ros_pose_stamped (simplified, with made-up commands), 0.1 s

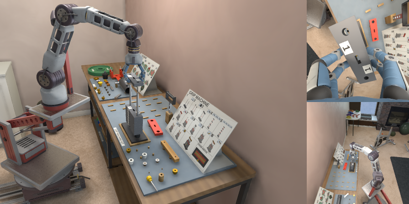R 834 99 370, 0 0 -100, 85 52 0, 49, tips 18 -38 146, 18 27 146, -18 40 146, -18 -25 146. Base. Camera 1455 -861 798, -41 80 -44, 88 47 4
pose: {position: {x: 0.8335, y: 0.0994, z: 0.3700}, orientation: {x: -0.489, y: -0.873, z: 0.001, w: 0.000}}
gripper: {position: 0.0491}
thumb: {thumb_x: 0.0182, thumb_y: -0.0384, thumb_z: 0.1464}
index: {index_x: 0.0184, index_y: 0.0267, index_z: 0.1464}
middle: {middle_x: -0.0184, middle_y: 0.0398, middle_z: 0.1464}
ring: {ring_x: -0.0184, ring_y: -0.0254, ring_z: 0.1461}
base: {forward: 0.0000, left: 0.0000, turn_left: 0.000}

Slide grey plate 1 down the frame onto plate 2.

pose: {position: {x: 0.8321, y: 0.0993, z: 0.3690}, orientation: {x: -0.488, y: -0.873, z: 0.000, w: -0.001}}
gripper: {position: 0.0347}
thumb: {thumb_x: 0.0182, thumb_y: -0.0117, thumb_z: 0.1397}
index: {index_x: 0.0184, index_y: -0.0115, index_z: 0.1286}
middle: {middle_x: -0.0184, middle_y: 0.0003, middle_z: 0.1347}
ring: {ring_x: -0.0184, ring_y: 0.0120, ring_z: 0.1286}
base: {forward: -0.0001, left: 0.0000, turn_left: 0.000}
